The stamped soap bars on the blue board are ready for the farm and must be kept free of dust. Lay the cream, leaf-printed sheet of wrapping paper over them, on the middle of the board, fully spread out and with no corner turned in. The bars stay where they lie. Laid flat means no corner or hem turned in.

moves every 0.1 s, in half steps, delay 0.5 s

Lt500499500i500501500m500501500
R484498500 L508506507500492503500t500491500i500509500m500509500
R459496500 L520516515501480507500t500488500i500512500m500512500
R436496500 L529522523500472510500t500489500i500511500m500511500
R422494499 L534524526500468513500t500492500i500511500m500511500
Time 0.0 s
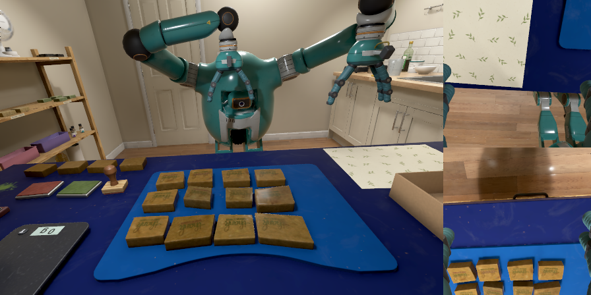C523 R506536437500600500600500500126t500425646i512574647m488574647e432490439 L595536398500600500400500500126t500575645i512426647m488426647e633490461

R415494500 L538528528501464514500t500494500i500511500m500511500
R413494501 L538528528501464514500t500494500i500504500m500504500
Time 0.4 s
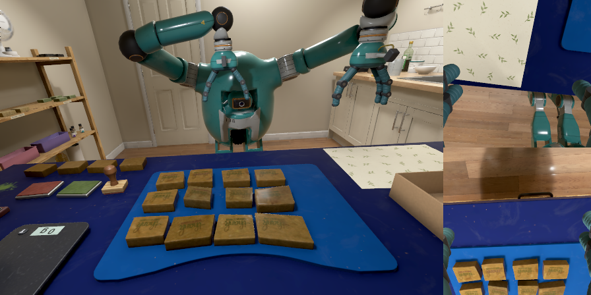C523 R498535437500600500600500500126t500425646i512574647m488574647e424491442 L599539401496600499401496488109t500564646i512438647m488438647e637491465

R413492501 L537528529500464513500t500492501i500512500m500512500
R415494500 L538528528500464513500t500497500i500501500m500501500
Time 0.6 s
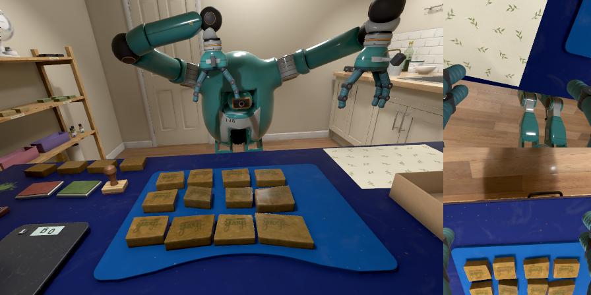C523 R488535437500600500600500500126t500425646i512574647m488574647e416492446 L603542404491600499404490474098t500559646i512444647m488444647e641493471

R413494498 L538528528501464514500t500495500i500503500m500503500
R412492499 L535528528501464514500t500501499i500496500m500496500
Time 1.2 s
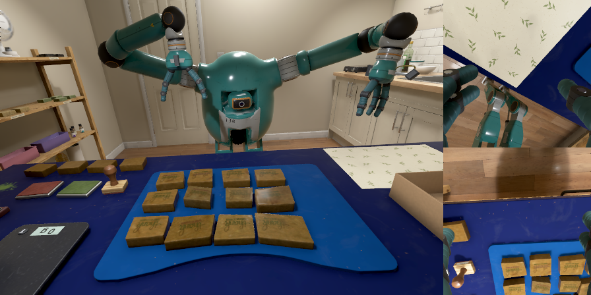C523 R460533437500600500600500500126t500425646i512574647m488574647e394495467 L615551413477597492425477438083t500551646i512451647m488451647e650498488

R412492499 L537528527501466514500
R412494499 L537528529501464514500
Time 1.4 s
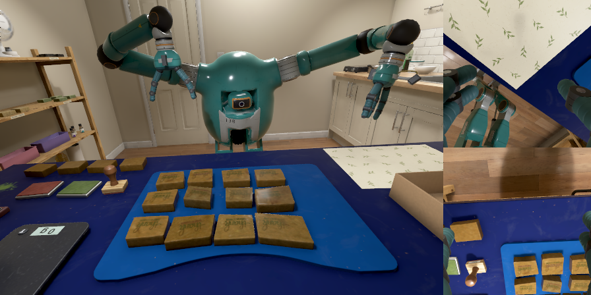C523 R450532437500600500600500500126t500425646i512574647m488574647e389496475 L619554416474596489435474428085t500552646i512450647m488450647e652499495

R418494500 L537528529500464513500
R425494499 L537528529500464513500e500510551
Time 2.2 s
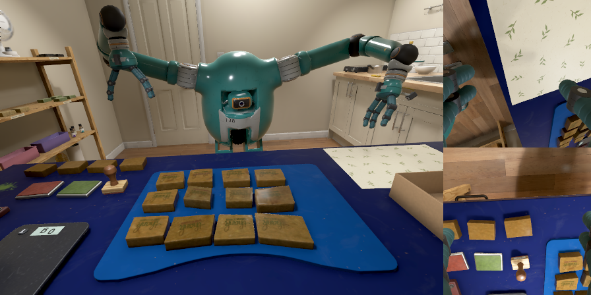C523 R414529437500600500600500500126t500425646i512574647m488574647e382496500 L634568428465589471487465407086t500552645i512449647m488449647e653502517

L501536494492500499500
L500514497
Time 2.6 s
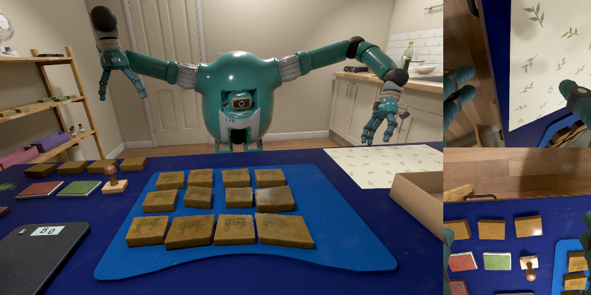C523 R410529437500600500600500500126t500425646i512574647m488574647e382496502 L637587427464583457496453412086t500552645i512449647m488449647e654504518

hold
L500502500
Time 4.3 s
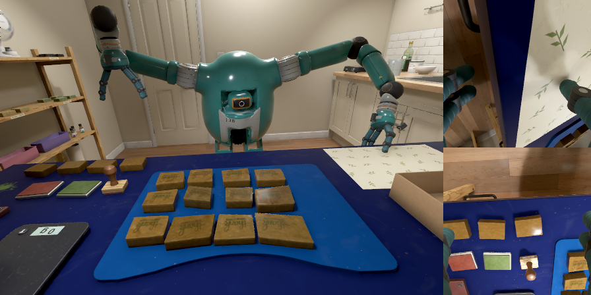C523 R410529437500600500600500500126t500425646i512574647m488574647e382496501 L637591426464582455496450413087t500553645i512449647m488449647e654504516

L500502531
L500502538t500497501
L501502543
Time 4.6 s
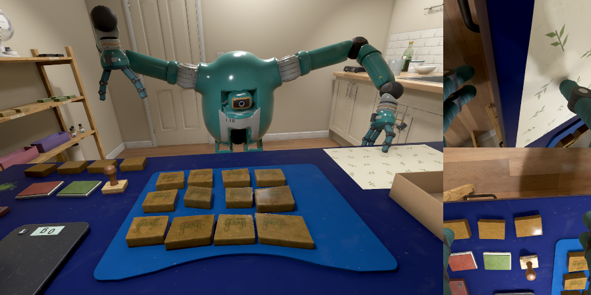C523 R410529437500600500600500500126t500425646i512574647m488574647e382496501 L636591426464581455496450413087t500553645i512449647m488449647e654504516

L500502544
L500502538
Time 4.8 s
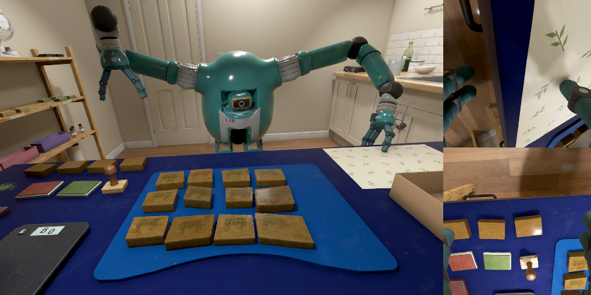C523 R410529437500600500600500500126t500425646i512574647m488574647e382496501 L637591428464581454496450413088t500554645i512449647m488449647e654504518

L500502528t500496501
L500502516t500496500
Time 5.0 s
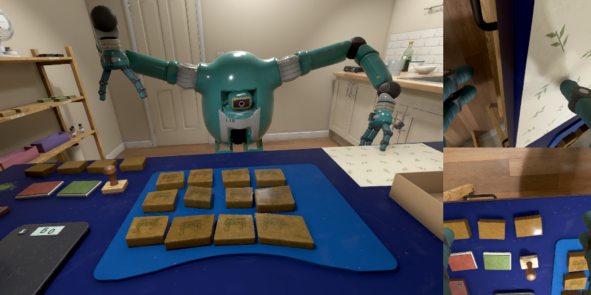C523 R410529437500600500600500500126t500425646i512574647m488574647e382496501 L637591431464581454496450414087t500554645i512449647m488449647e653504522

Lt500496500
Lt500496500
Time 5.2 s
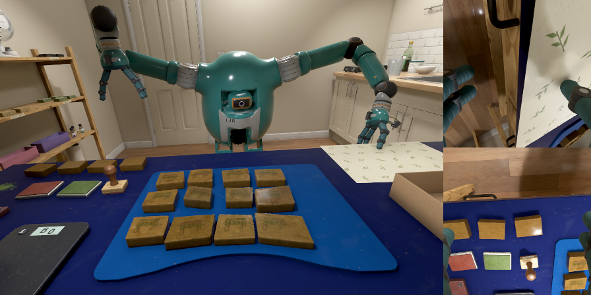C523 R410529437500600500600500500126t500425646i512574647m488574647e382496501 L637591436464581454496450414088t500554646i512449647m488449647e652504526

Lt500496500
L500500500500500500500t500493500i500503500m500503500
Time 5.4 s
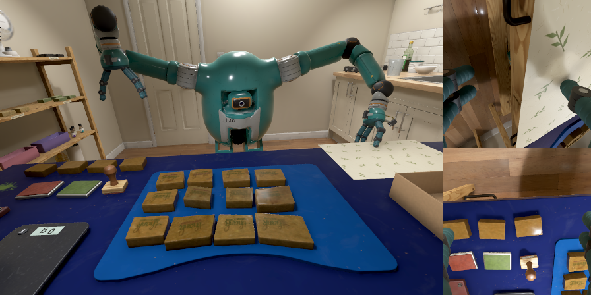C523 R410529437500600500600500500126t500425646i512574647m488574647e382496501 L637591440464581454496450414088t500554646i512449647m488449647e652504529

L500494500497500500500t500487500i500511500m500511500
L500490500496498501500
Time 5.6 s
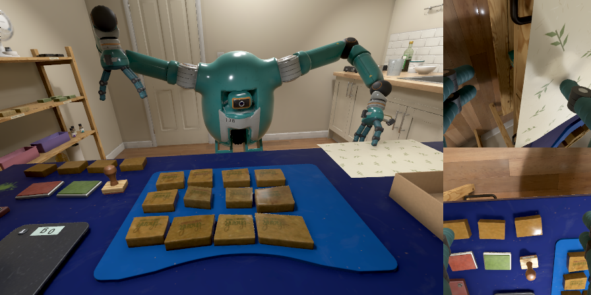C523 R410529437500600500600500500126t500425646i512574647m488574647e382496501 L637591441464581454496450414087t500553646i512449647m488449647e651504530

L500488500494498499500t500492500i500511500m500511500
L500488500492500499500t500496500i500512500m500512500
L500492500492502499500t500496500i500512500m500512500e496498511
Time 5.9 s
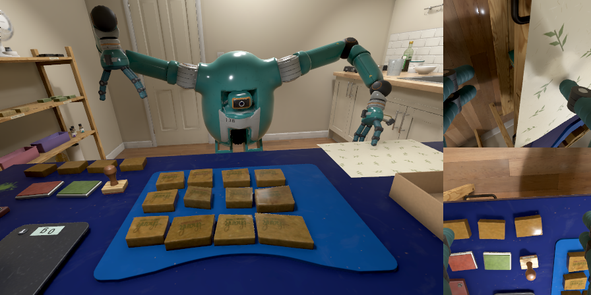C523 R410529437500600500600500500126t500425646i512574647m488574647e382496501 L637591441464581454496450414086t500553646i512449647m488449647e651504530

L499496498492502499500t500489500i500512500m500512500e498498504
L499498498489502499500t500488500i500513500m500513500
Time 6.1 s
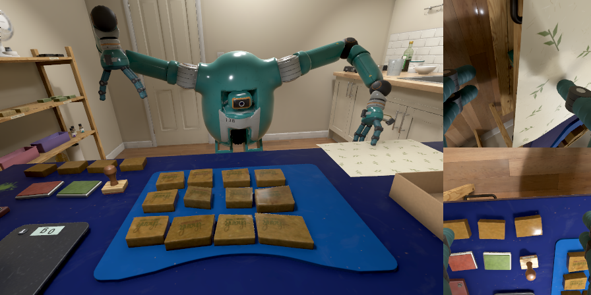C523 R410529437500600500600500500126t500425646i512574647m488574647e382496501 L637590441464581453496448414073t500545646i512455647m488455647e651504532

L500500497487502497500t500488500i500513500m500513500e498506510
L500500497487502497500t500487500i500511500m500511500
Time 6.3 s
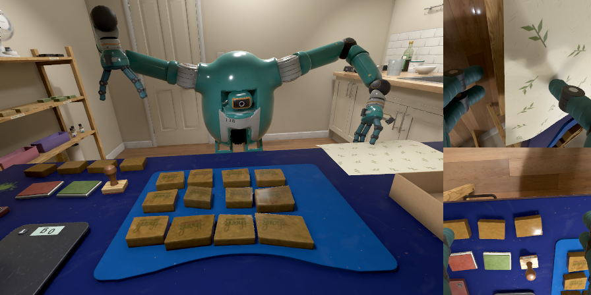C523 R410529437500600500600500500126t500425646i512574647m488574647e382496501 L637589441465580451497446416062t500540646i512461647m488461647e650504534

L500498500487502497500t500488499i500507499m500507499e496506511
L500498500486502499500t500497499
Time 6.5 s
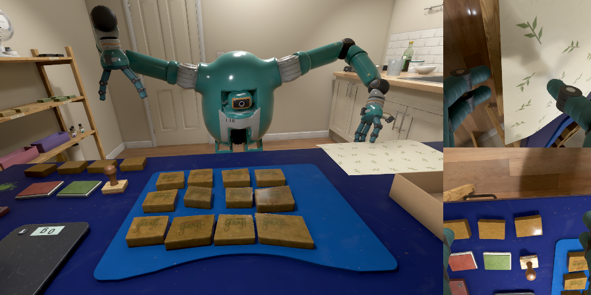C523 R410529437500600500600500500126t500425646i512574647m488574647e382496501 L637588441465578448496444417052t500538646i512469647m488469647e650504534

L502498499486502499500t500496498i500507498m500507498e495514517
L500498497486502499500t500499500i500501500m500501500
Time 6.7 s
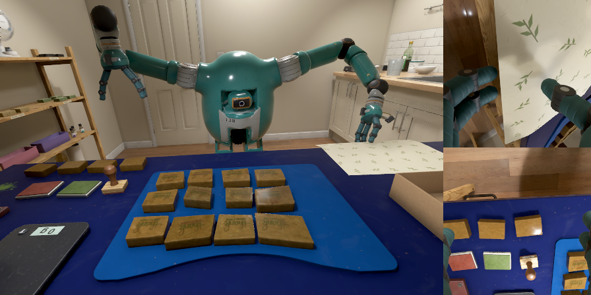C523 R410529437500600500600500500126t500425646i512574647m488574647e382496502 L637588441465576445495440420036t500530646i512476647m488476647e650504535

L499498498487504497500t500496499i500502499m500502499e497516515
L499498498487504497500t500495499i500502499m500502499
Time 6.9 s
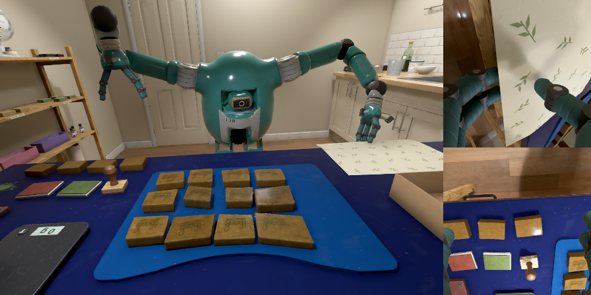C523 R410529437500600500600500500126t500425646i512574647m488574647e382496501 L637588440465573442494436423022t500522646i512483647m488483647e649505537

L502500499486502499500t500495499i500503499m500503499e496518514
L500500497486502499500t500503501i500498501m500498501
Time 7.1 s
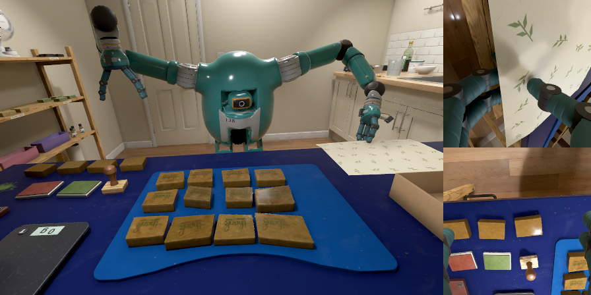C523 R410529437500600500600500500126t500425646i512574647m488574647e382496501 L637587440465570438493432427017t500519645i512485646m488485646e649507539

L500498497487502497500t500500501i500501500m500501500
L499498498487502497500t500502501i500497501m500497501e496518514
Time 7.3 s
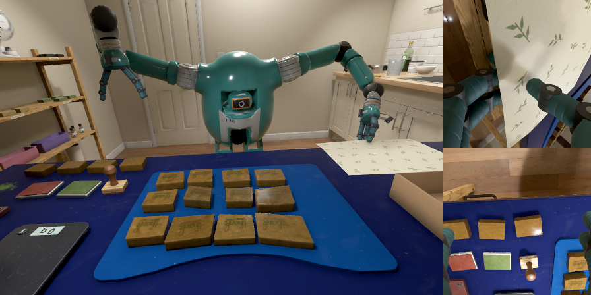C523 R410529437500600500600500500126t500425646i512574647m488574647e382496501 L636587440465567435492429430013t500518644i512487646m488487646e649509540

L500500500487502497500t500500501
L500500497489502499500e498510507
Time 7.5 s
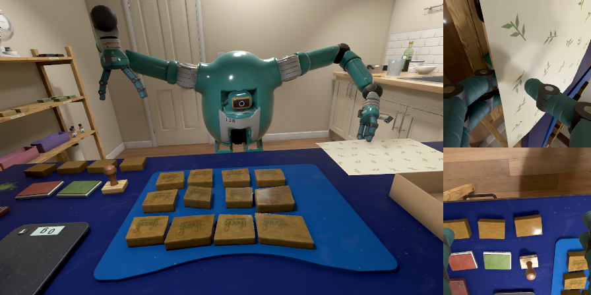C523 R410529437500600500600500500126t500425646i512574647m488574647e382496501 L636587440464565433490426434009t500514644i512488645m488488645e648511542

L499500498490502498500e500500497
L500498500490502498500e500498497
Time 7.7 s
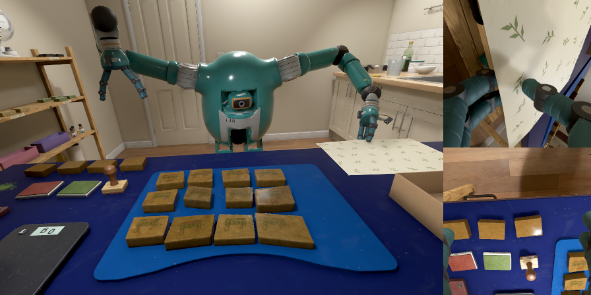C523 R410529437500600500600500500126t500425646i512574647m488574647e382496501 L636587439464561429489422438010t500515644i512488646m488488646e648513544

L500498500492502499500
L502500499492502499500e500502500
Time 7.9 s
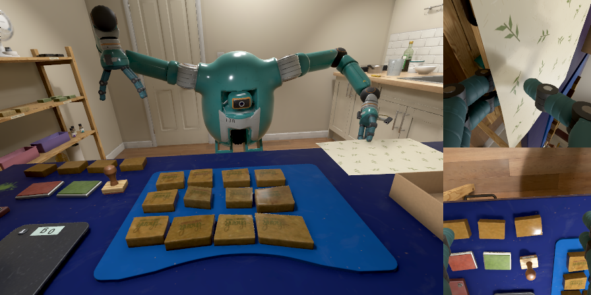C523 R410529437500600500600500500126t500425646i512574647m488574647e382495502 L636586439464558427488419442011t500515645i512487646m488487646e647515545

hold
L500500500497500500500
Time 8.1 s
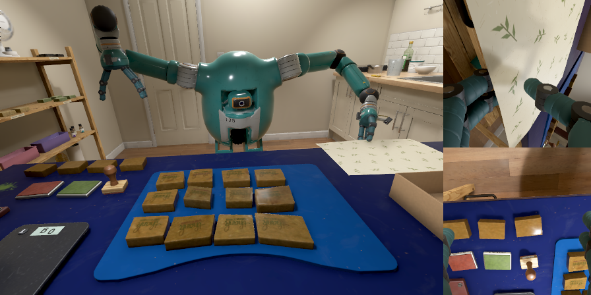C523 R410529437500600500600500500126t500425646i512574647m488574647e382496501 L636587439464555425487417445012t500516645i512486646m488486646e647515545

hold
L500500500
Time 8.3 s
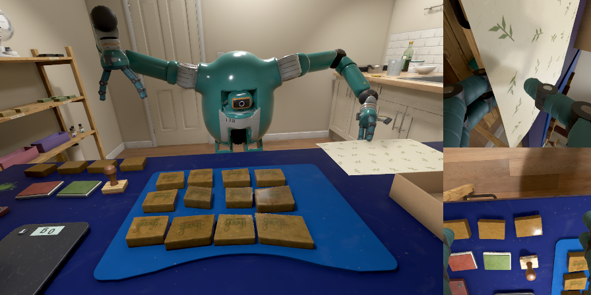C523 R410529437500600500600500500126t500425646i512574647m488574647e382495502 L636586439464553423486415449013t500516645i512486646m488486646e647516546

Lt500496500i500503500m500503500
Lt500495500i500504500m500504500
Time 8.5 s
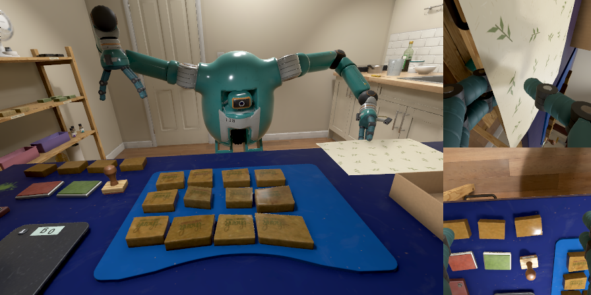C523 R410529437500600500600500500126t500425646i512574647m488574647e382496501 L636586439463551422485414451013t500516645i512486646m488486646e647516545

Lt500495500i500504500m500504500
Lt500495500i500504500m500504500
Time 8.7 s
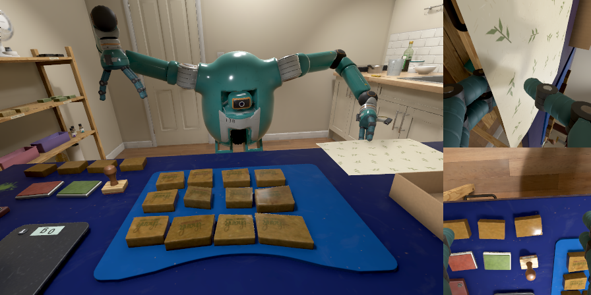C523 R410529437500600500600500500126t500425646i512574647m488574647e382496501 L636586438463550422485414452013t500516645i512486646m488486646e647516546

Lt500495500i500504500m500504500
Lt500495500i500504500m500505500
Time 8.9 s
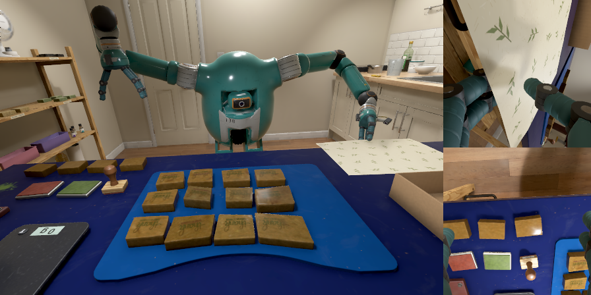C523 R410529437500600500600500500126t500425646i512574647m488574647e382496501 L636586438463550422485414452012t500515645i512486646m488486646e647516545

Lt500495500i500505500m500505500
Lt500495500i500505500m500505500
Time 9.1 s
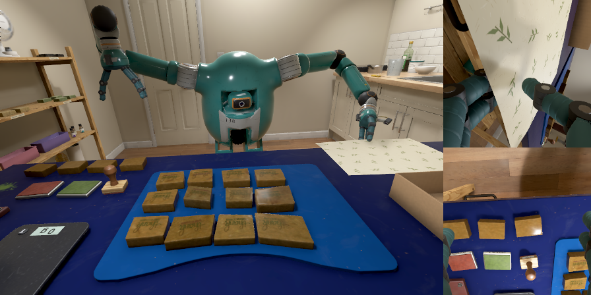C523 R410529437500600500600500500126t500425646i512574647m488574647e382496501 L636586438463550422485414452006t500512645i512489646m488489646e647516545

Lt500495500i500505500m500505500
Lt500498499i500506499m500506499
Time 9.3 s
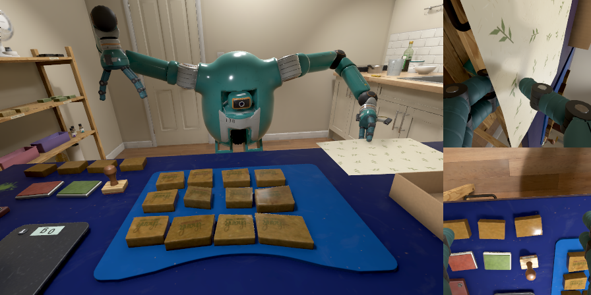C523 R410529437500600500600500500126t500425646i512574647m488574647e382496501 L636586438463550422485414452001t500509645i512491646m488491646e647516545

Lt500493497i500505498m500505498
Lt500489495i500507497m500508496
